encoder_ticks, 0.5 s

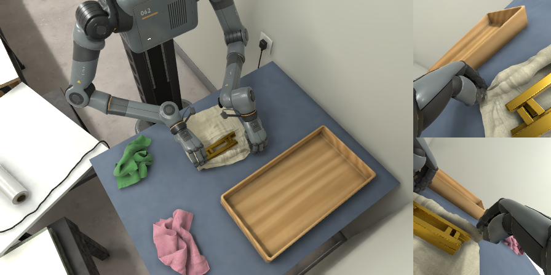R joints 0 36 -50 107 -49 -48 88, 521 -108 851, 54 2 -84, 84 0 54, 0, tips 17 50 118, 24 56 124, 6 54 123, -13 52 121. L joints 12 20 -38 98 -4 -64 46, 568 100 815, 6 -1 -100, -100 4 -6, 0, tips 17 -48 119, 25 -59 124, 6 -57 124, -13 -54 121. Torso joints 700. Base. Camera 984 -365 1938, -43 26 -87, 54 84 -1
2050,2457,1484,3260,1486,1501,3049,0,17,50,118,24,56,124,6,54,123,-13,52,121,2182,2278,1614,3168,1999,1323,2568,0,17,-48,119,25,-59,124,6,-57,124,-13,-54,121,700,0,0,2048

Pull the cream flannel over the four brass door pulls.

2050,2457,1484,3260,1485,1500,3049,0,21,66,110,23,40,117,6,49,121,-13,52,121,2152,2283,1605,3208,1947,1330,2585,0,22,-72,105,23,-38,115,6,-47,120,-13,-53,121,700,0,0,2048
